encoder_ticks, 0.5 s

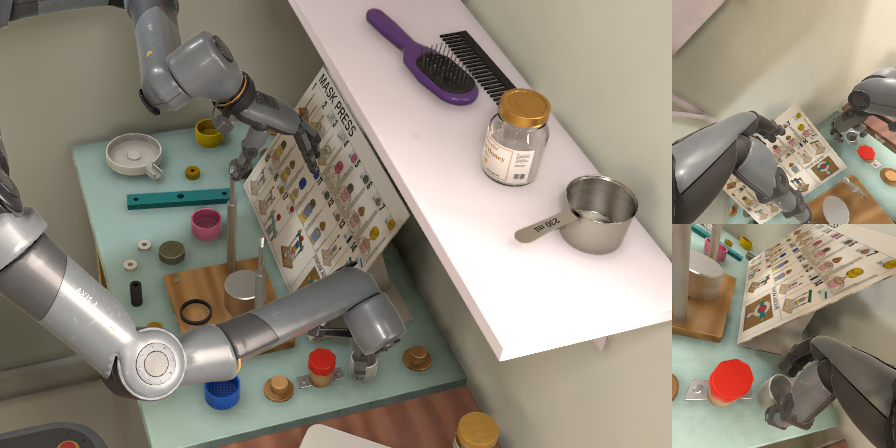R joints 32 33 -28 69 71 -60 -50, 632 -214 35, 0 0 -100, 50 87 0, 56, tips 17 11 124, 27 83 125, 6 83 124, -13 40 67. L joints 77 36 -69 119 48 -97 93, 512 -63 340, 0 0 -100, -100 0 0, 96, tips 17 13 122, 29 -106 123, 6 -107 125, -18 -107 121. Torso joints 712. Base. Camera 139 -1202 1350, 29 67 -68, 94 -32 8
2409,2421,1729,2830,2851,1366,1483,56,17,11,124,27,83,125,6,83,124,-13,40,67,2923,2457,1266,3398,2591,946,3107,96,17,13,122,29,-106,123,6,-107,125,-18,-107,121,712,0,0,2048

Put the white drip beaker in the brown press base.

2413,2409,1725,2799,2854,1379,1462,55,17,13,124,27,80,125,6,80,124,-13,40,67,2923,2458,1266,3399,2591,947,3107,96,17,13,122,29,-106,123,6,-107,125,-18,-107,121,712,0,0,2048
